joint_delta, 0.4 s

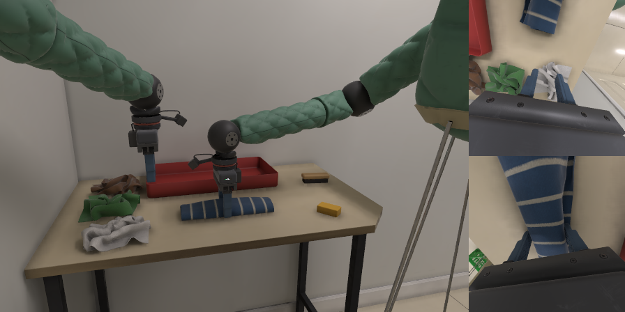R joints 54 13 -90 92 54 -84 19, 616 163 16, -1 0 -100, 88 -47 -1, 63. L joints 74 60 -100 109 74 -71 -66, 683 349 141, 0 0 -100, -88 47 0, 35. Torso joints 865. Base. Camera -55 697 417, 73 -62 -28, -65 -76 0

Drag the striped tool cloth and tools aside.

R500499500499501499500494 B500500500
